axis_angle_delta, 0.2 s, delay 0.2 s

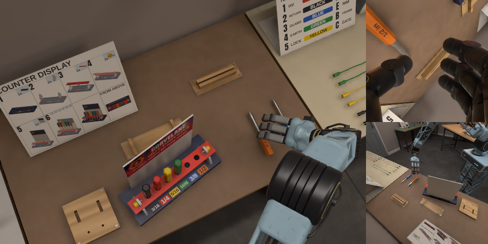R 813 -18 940, 20 71 -68, -18 71 68, 39, tips 0 -33 176, 30 30 178, 0 30 178, -30 30 178. Base. Camera 207 113 2275, 38 11 -92, 30 -95 1

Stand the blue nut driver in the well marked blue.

position: 6.6 -6.7 -2.6; rotation: -0.80 -0.16 0.58 31.0; gripper: 4.0; thumb: 0.0 0.0 0.0; index: 0.0 0.0 0.0; middle: 0.0 0.0 0.0; ring: 0.0 0.0 0.0
base: 0.0 0.0 0.0
